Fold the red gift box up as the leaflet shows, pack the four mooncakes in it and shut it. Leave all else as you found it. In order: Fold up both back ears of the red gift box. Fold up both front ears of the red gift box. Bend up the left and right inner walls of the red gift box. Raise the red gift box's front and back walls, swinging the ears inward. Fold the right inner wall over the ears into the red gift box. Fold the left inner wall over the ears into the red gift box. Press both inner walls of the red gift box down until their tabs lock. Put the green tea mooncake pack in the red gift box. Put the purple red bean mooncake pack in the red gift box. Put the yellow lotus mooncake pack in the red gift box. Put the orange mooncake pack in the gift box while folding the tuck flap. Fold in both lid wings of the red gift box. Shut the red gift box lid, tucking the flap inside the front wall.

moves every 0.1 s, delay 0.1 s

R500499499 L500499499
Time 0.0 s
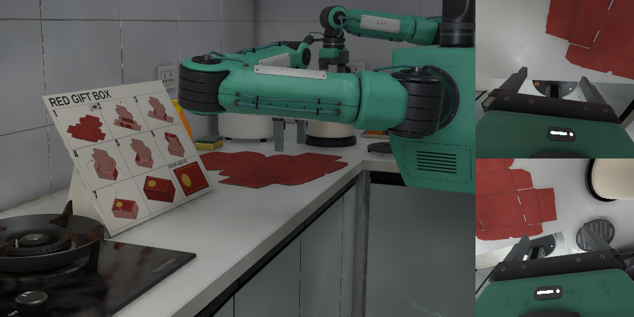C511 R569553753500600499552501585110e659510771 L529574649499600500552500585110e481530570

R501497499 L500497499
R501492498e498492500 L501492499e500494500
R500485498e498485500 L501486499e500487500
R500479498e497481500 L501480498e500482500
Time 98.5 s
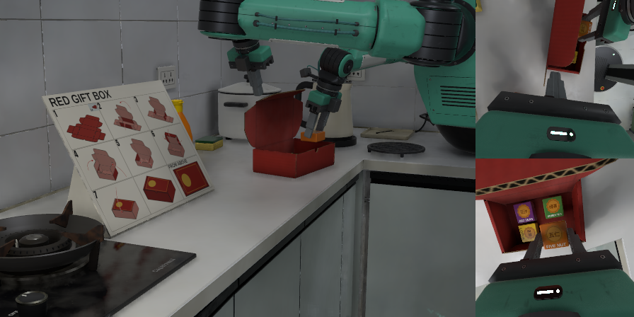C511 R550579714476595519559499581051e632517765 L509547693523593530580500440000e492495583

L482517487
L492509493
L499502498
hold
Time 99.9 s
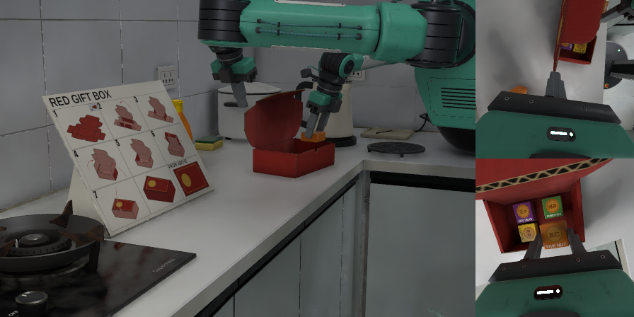C511 R551579714475595518559500581051e633517766 L500553688523593530580500440000e491499578

R499535502e499519496
R500532501e499518496
R500522500
R501514500
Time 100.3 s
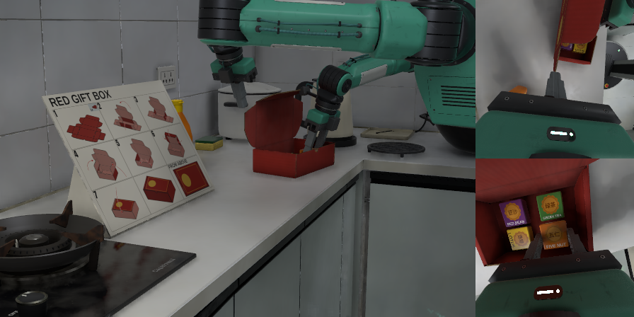C511 R550594715476595518559500581051e632524764 L500553688523593530580500440000e491499578

hold
R502501500
hold
hold
R501499500500500500511
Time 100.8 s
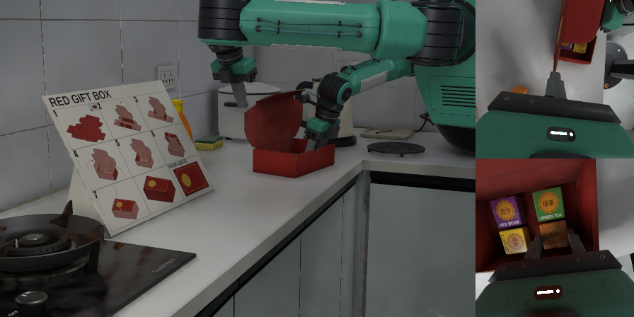C511 R550598715475595518559500581051e632526764 L500553688523593530580500440000e491499578

hold
hold
hold
R501488499
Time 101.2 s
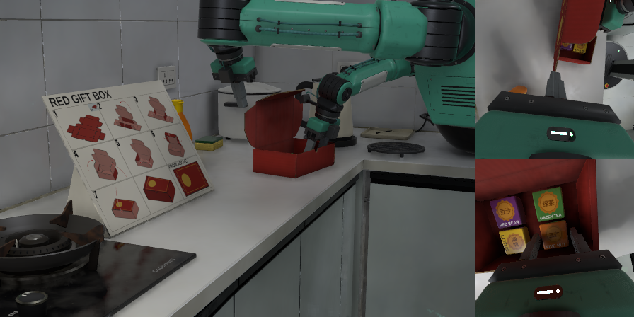C511 R550598715476595518559500581062e632526764 L500553688523593530580500440000e491499578

R502468498
R504456500500497500500e503476506
R505457504500492501500e508474507
R505462511500484501500
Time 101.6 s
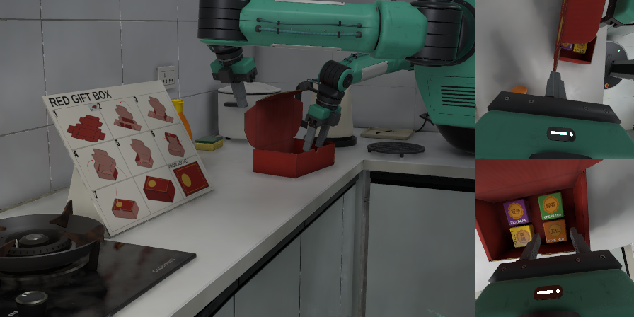C511 R551586715475595518558500582062e633520765 L500553688523593530580500440000e491499578

R506469518500475501500
R508474521500470501500
R509474522500468502500
R508474523500467502500 L501499500
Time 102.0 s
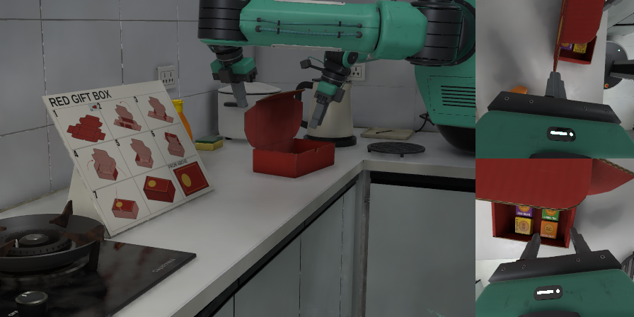C511 R553572722469595508526501596062e645511771 L500553688523593530580500440000e491499578

R508475522500467502500e530488506
R507476522500467502500
R504478524501468501500
R497482527501468501500
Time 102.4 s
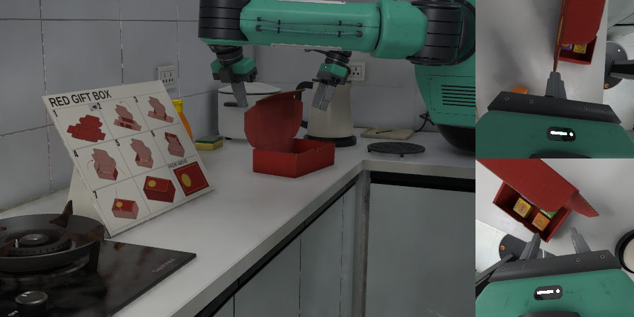C511 R556561732467594490477502597062e660506774 L500553688522593530580500440000e491498578

R490488528500469502500
R484493530500469502500
R479496532501469502500
R483498525501476501500e474502496 Le500500502
